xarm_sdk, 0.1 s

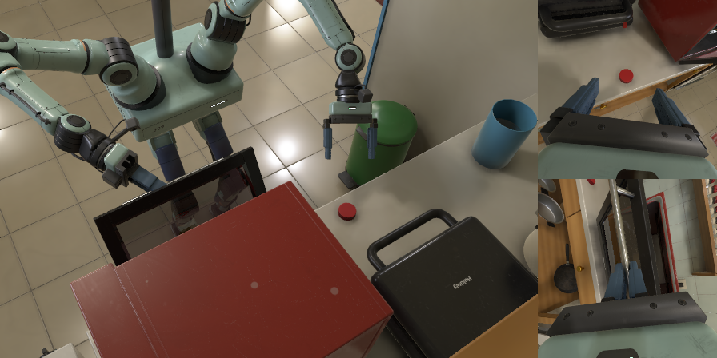R 441 -262 174, 84 48 -26, 30 0 96, 12. L 536 177 119, 66 -38 -65, -50 -87 0, 94. Camera 1064 -420 1072, -48 33 -81, 53 85 3
right.set_servo_cartesian([441.2, -262.3, 174.3, 105.2, -8.2, 117.8])
right.set_gripper_position(107)
left.set_servo_cartesian([535.9, 177.4, 118.9, -179.6, -49.8, -30.3])
left.set_gripper_position(849)

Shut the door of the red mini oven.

right.set_servo_cartesian([490.2, -263.2, 208.8, 108.7, -10.1, 116.6])
right.set_gripper_position(0)
left.set_servo_cartesian([537.8, 177.1, 117.8, -179.7, -49.7, -30.2])
